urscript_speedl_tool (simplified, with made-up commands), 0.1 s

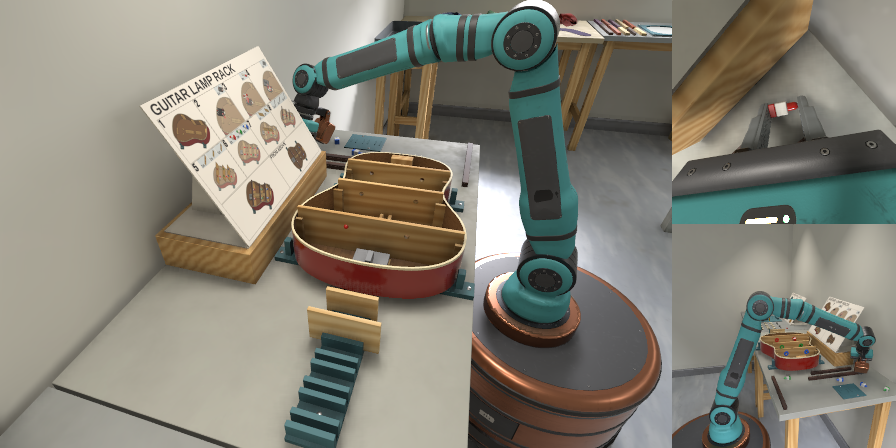R -144 540 1069, -30 92 -27, -66 0 75, 34. Camera 549, -1 60 80, 100 2 0

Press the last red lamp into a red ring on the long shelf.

speedl(in_tool([-0.006, -0.008, -0.044, 0.39, 0.00, -0.90]), a=5)
rq_move(198)
